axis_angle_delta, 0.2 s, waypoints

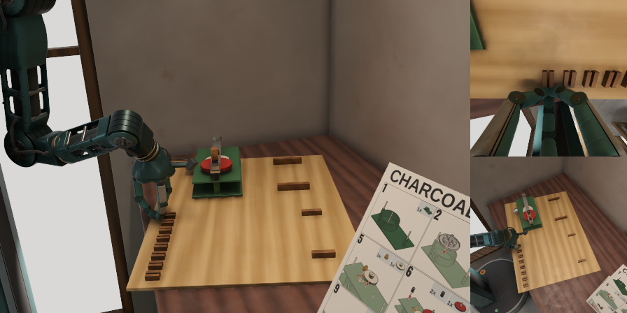R 289 -57 25, -1 0 -100, -70 -71 0, 0, tips 0 -8 153, 6 4 153, -7 4 153. Base. Camera 241 -1107 562, 21 91 -37, 97 -25 -5

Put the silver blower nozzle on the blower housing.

position: 1.1 -0.1 -0.2; rotation: -0.24 -0.95 0.21 0.3; thumb: 0.0 0.4 -0.2; index: -0.5 -0.3 -0.3; middle: 0.6 -0.4 -0.4
base: 0.0 0.0 0.0
